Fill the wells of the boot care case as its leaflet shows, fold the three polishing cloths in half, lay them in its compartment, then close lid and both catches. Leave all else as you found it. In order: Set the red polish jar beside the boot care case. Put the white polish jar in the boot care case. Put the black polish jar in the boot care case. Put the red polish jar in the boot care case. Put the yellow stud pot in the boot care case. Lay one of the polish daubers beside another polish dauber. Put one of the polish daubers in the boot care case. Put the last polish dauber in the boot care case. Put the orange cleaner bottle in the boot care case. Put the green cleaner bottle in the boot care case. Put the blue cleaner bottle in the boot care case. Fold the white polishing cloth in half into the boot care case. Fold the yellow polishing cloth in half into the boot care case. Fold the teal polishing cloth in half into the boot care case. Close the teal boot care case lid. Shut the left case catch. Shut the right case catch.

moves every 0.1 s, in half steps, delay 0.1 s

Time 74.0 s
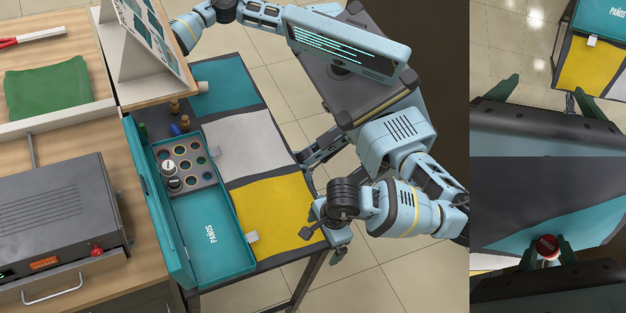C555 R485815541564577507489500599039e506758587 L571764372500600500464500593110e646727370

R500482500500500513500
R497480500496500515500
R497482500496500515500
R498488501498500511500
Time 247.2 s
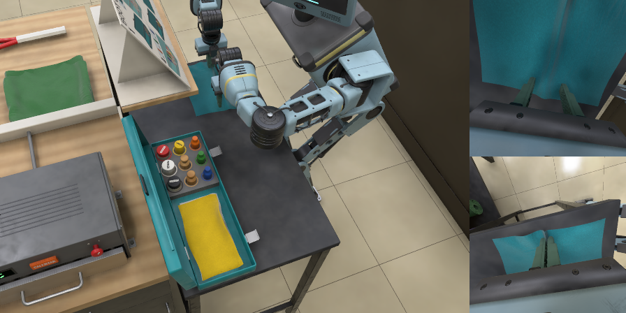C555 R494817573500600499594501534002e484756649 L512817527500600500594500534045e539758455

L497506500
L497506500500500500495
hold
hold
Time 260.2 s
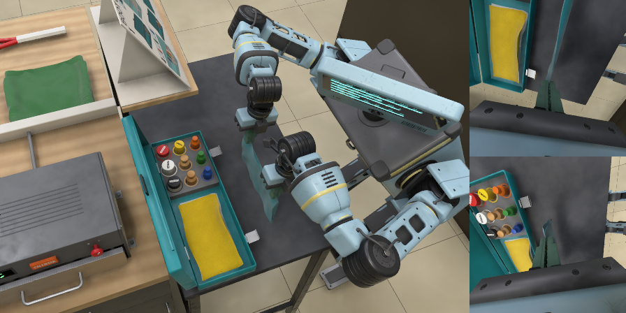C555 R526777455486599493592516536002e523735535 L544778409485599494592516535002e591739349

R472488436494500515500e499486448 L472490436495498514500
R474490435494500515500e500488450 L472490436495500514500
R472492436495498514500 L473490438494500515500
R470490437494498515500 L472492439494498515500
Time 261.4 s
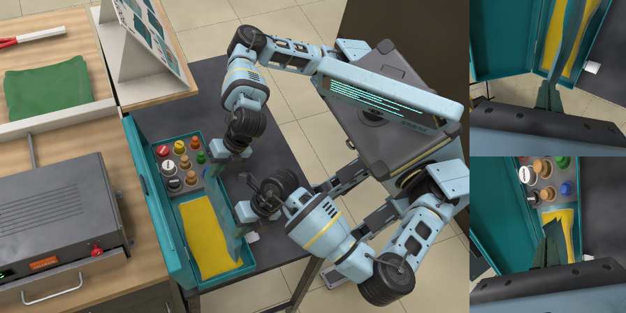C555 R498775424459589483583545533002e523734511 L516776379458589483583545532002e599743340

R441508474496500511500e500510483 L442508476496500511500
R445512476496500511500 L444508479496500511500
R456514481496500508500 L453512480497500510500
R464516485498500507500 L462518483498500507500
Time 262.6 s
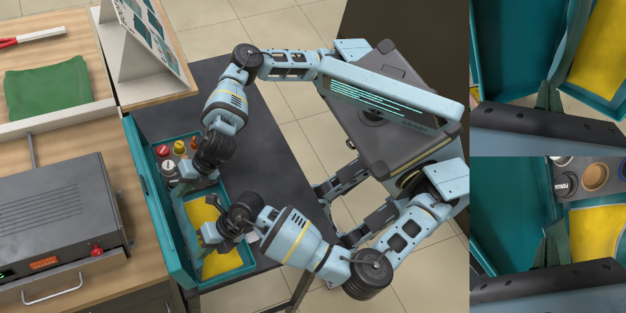C555 R476786414449583478577555531002e522743501 L493786369448583479577556530002e590750345

hold
hold
hold
hold
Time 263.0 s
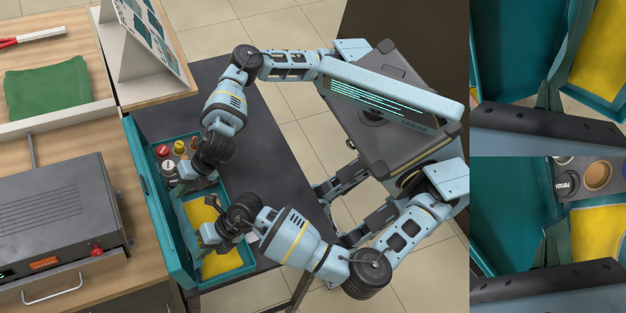C555 R475786414449583478577556531002e522743501 L493787369448583479577556530002e590750346

hold
hold
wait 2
R501500502501502502500 L502502499
R504502502501504502500 L503502500
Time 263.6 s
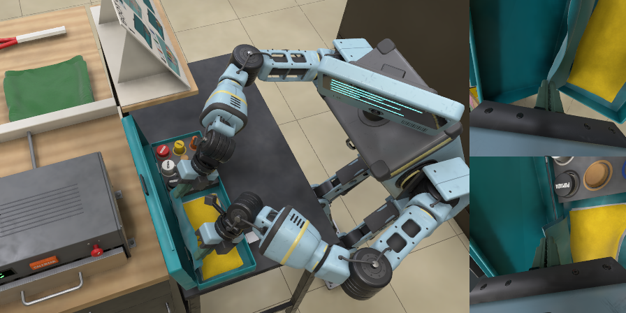C555 R475786414449583478577556531002e522743501 L493787369448583479577556530002e590750346

R510508503503502500500 L508508504
R513512508 L515512506
R517516510 L519516508
R520518510 L520518510502500499500
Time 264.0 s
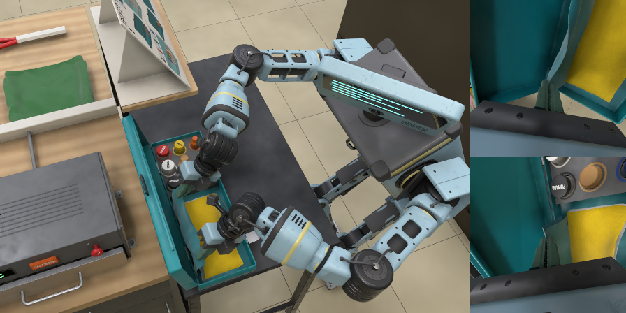C555 R477788415448583480577556531002e522743501 L495788370448583479577556530002e591751345

R523520510500500497500 L522520509
R521520512 L522520509
R521520512e498498514 L523520510500500497500
R521522512 L523520510
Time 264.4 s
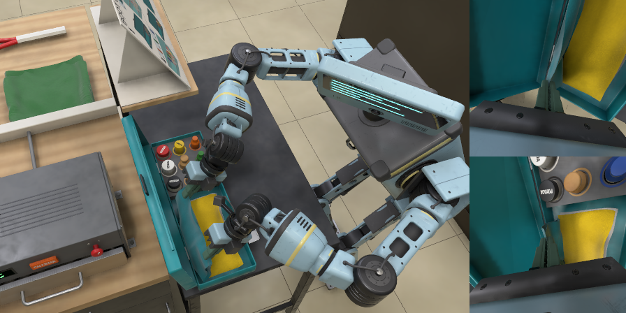C555 R481792417449584480578555530002e521745504 L499792372448583480577556530002e593753342

R523520510 L522520509
R523520510502500499500 L520520510
R521520512 L520520510
R521520512500500497500 L523520510500500497500
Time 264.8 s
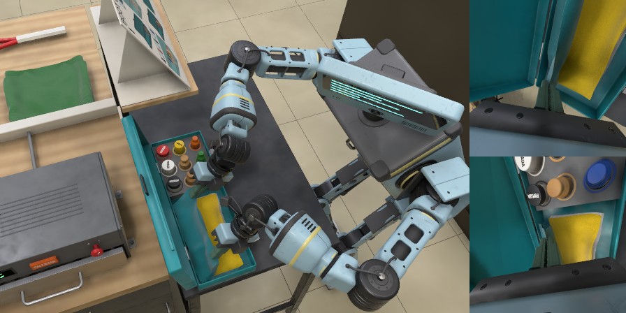C555 R486796420449584480578555531002e520745507 L504796374449584480578555530002e595755340

R523520510 L523520510e506498495
R523518510 L522520509e506498495
R523518510502500499500 L522518509e508508491
R521522512 L523522510502500499500e508514491
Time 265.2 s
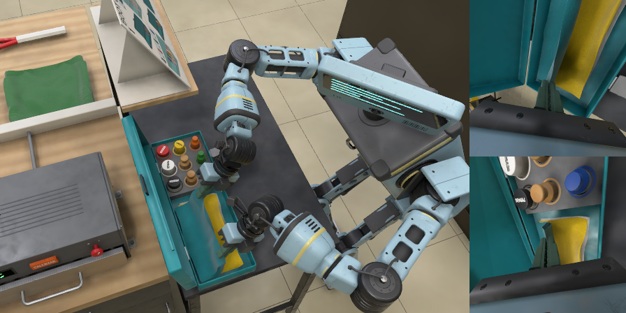C555 R491800422450584480579554531002e520746509 L509800376450584480579554530002e597755339

R520518510 L522518509e505506496
R520516510499500498500 L520516510
R523524510 L523522510500500497500
R521522512 L522522509
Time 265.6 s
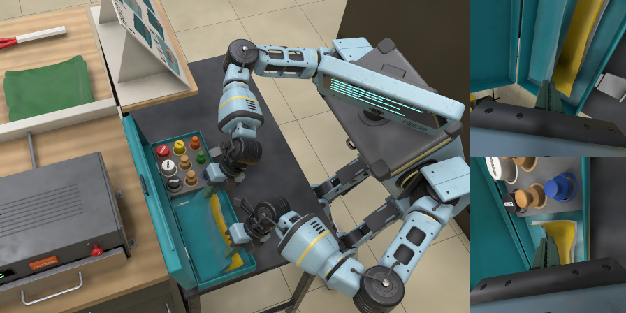C555 R495804424451585481579553531002e519747511 L513805378450585480579553531002e598757337

R519516508502500499500 L519516508
R516514508 L516514508
R511508504 L511508504
R505504504 L504506502
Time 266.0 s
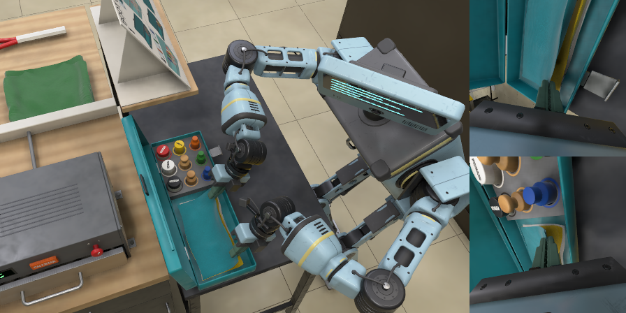C555 R500808426452586481580552531002e519749512 L518808380451585481579552531002e599759337

hold
hold
hold
R503500500 L504498502
R503498500500500500512 L507498502500500500512
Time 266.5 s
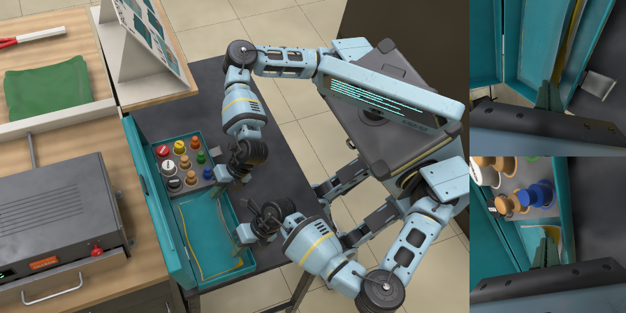C555 R500809427452586481580552531002e519749512 L518809380452585481579552531002e599759336

R503498500 L507498502
R501498502 L506498501
R501498502 L504498502
hold
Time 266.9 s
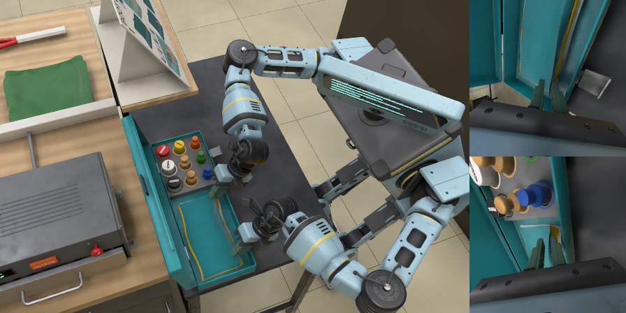C555 R501809427452586481580552531014e519749512 L519809381452585481579552531014e600759336

hold
hold
R500498500 L500498500
R500496500500500500503 L499496498500500500504
R500488500 L499488498
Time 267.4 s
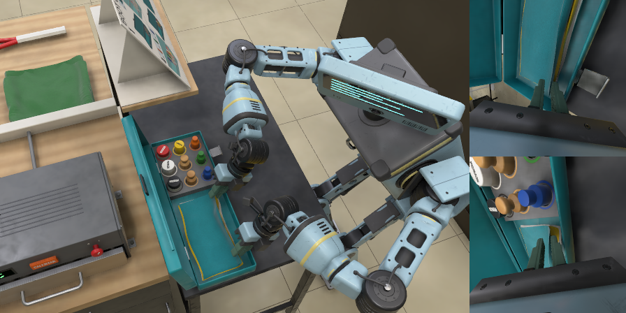C555 R501808427452586481580552531014e519749512 L520808381452585481579552531014e600759336

R500482500500500500509 L500480500500500500505
R503474500500500497500 L500474500500500497500
R507470502502500496522 L501468502502500496513
R511462504504500489500 L508462504504500489500
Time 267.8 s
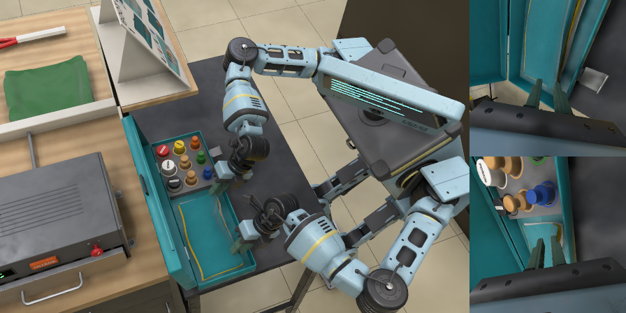C555 R501804427453586482580551532014e519747513 L520804381453586481580551531030e600757336

R515456506507500482528e507470500 L515456506507500482512
R519456508508500481500 L519454508508500481500e495468506
R519460508508500481500 L520462510508500481500
R514472505505500486500 L514472505505500486500
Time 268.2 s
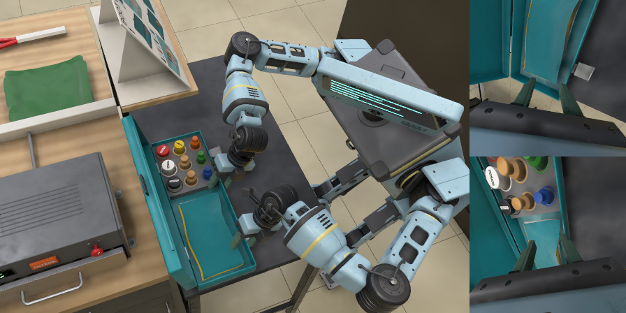C555 R505795429463592486585539534048e520742513 L523795382463592485585540533048e599752337

R507490502502500493500 L507488502504500492500
hold
R500498500500500500503 L500500500500500500503
hold
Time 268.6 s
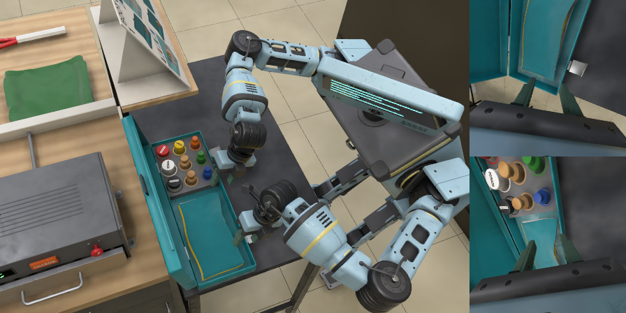C555 R506792429468594487587535534048e521740512 L524792383468594488587535534048e599750338

hold
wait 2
R499502496502500499500 L502500499
R497504490502500496494 L506498498500500500506
R495510476504500492500 L518496494498500504500
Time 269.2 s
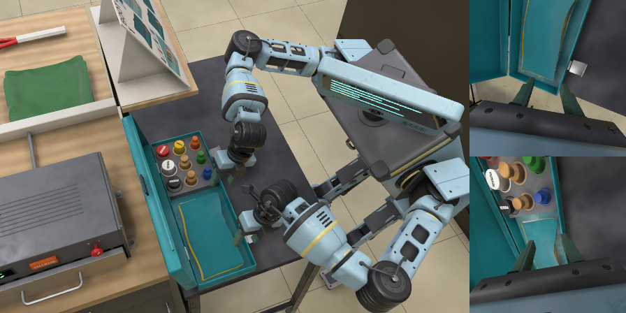C555 R506792429468594488587534534051e521740512 L524792383467594487587535534051e599750338

R490516463504500489494 L530494490498500507511
R486520448505500484500 L540492487496500508500
R486524441507500480494 L545490486496500508508
R484524439508500481500 L545492486497500510500
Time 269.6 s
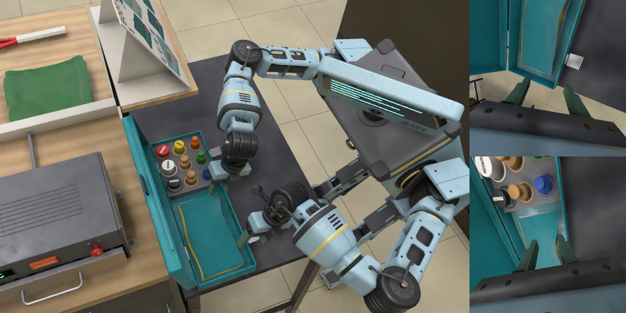C555 R504795421476597491590526535039e521744503 L530791381464592485586539533066e604750334

R484524439507500482494 L545492486497498510510
R486526445505502484500 L543492488496500511500
R489532458506502485494 L537492490494500509511
R494536475504500489500 L530496493496500508500
